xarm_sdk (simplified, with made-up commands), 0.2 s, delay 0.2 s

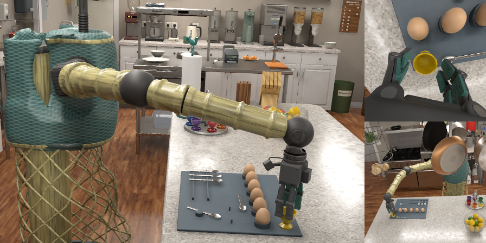R 904 -663 69, -1 0 -100, 37 93 0, 66. Base. Camera 750 -1898 665, -13 95 -28, 99 15 4
arm.set_servo_cartesian([904.3, -663.1, 69.1, 180.0, -0.5, 158.5])
arm.set_gripper_position(503)
base.move(0.0, 0.0, 0.0)

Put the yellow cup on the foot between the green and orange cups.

arm.set_servo_cartesian([904.0, -662.3, 61.1, 180.1, -0.2, 158.4])
base.move(-0.1, 0.0, 0.0)
